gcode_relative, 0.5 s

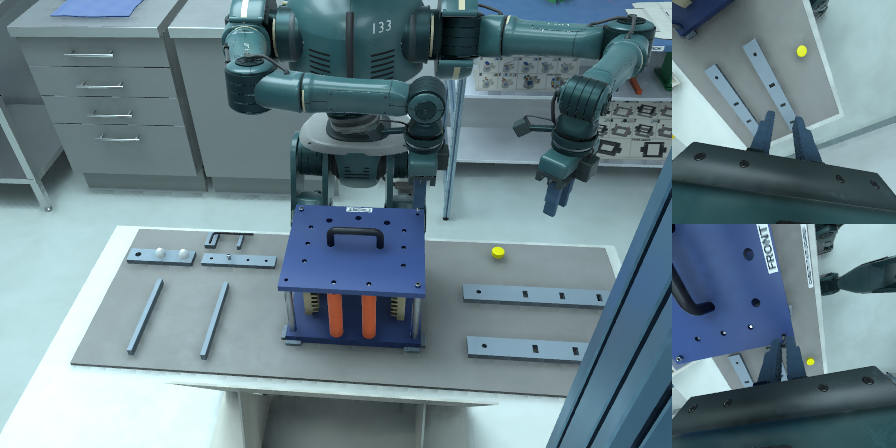R 385 145 203, 0 0 -100, -100 0 0, 8. L 418 382 228, 0 1 -100, -76 65 0, 26. Base. Camera 1233 100 901, -74 -10 -67, -10 99 -4

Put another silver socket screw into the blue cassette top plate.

T1 G91 G1 X-0.6 Y0.0 Z-4.5 A-0.4 B0.0 C0.5 S0.4
